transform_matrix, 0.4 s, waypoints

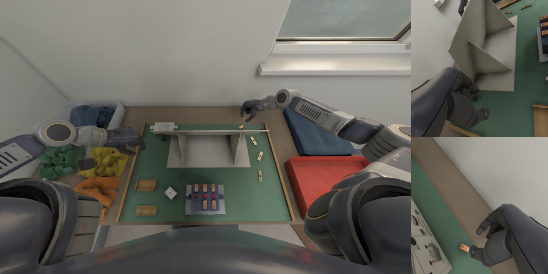R 574 -211 907, -10 16 -98, 87 50 0, 13, tips 15 27 124, 15 66 125, 7 44 74, -10 40 66, -21 39 59. L 340 266 987, 0 0 -100, -57 82 0, 9, tips 15 -29 125, 15 -64 126, 6 -43 74, -10 -41 66, -21 -39 60. Base. Head 0 58. Camera 102 0 1473, 53 0 -85, 0 -100 0
right matrix: -0.490 0.866 -0.095 0.574 0.852 0.499 0.159 -0.211 0.185 -0.003 -0.983 0.907; gripper: 0.013; thumb: 0.015 0.027 0.124; index: 0.015 0.066 0.125; middle: 0.007 0.044 0.074; ring: -0.010 0.040 0.066; little: -0.021 0.039 0.059
left matrix: -0.819 -0.573 0.000 0.340 -0.573 0.819 -0.003 0.266 0.002 -0.002 -1.000 0.987; gripper: 0.009; thumb: 0.015 -0.029 0.125; index: 0.015 -0.064 0.126; middle: 0.006 -0.043 0.074; ring: -0.010 -0.041 0.066; little: -0.021 -0.039 0.060
base: 0.000 0.000 0.000
head: -0.002 1.014

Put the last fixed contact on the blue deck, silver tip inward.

right matrix: -0.429 0.900 -0.076 0.575 0.887 0.436 0.152 -0.211 0.170 -0.003 -0.985 0.828; thumb: 0.015 0.028 0.124; index: 0.015 0.067 0.126
left matrix: -0.819 -0.573 -0.001 0.340 -0.573 0.819 -0.003 0.266 0.002 -0.002 -1.000 0.987; thumb: 0.015 -0.030 0.125
